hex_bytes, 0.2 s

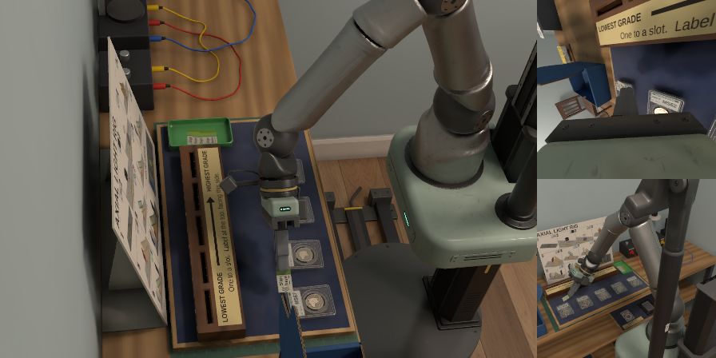R 105 1145 773, 10 74 -66, -11 67 74, 0. Camera 2043, 5 76 64, 100 -7 0

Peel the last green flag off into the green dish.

81985E79F800800800FFF
